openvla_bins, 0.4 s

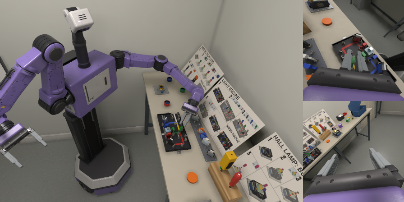R -458 204 736, 72 69 4, -56 63 -54, 94. L 194 137 1170, -44 90 -6, -85 -39 36, 17. Base. Camera 1000, 5 -73 -69

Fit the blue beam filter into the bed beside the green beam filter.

128 128 128 128 128 128 255 150 129 122 130 86 89 45 128 128 128
